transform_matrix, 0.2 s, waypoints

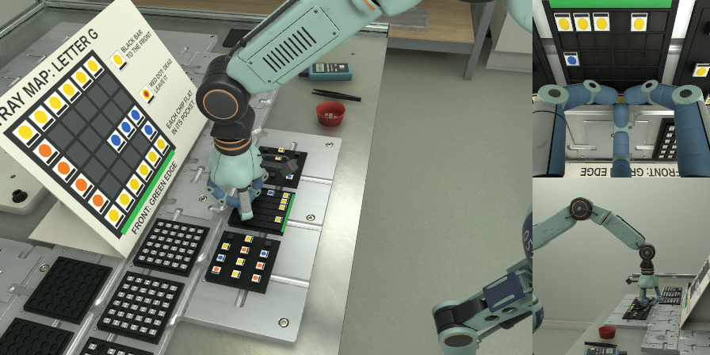R 576 -91 6, 0 -1 -100, 72 70 0, 9, tips 0 -13 133, 11 6 133, -11 6 133. Base. Camera 508 445 606, 3 -71 -70, -100 1 -5
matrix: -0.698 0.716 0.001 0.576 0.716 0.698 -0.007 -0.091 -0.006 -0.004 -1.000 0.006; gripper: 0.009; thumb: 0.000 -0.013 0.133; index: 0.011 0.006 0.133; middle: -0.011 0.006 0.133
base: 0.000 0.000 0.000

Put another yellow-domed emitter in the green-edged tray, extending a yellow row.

gripper: 0.006; thumb: 0.000 -0.012 0.133; index: 0.010 0.006 0.133; middle: -0.010 0.006 0.133
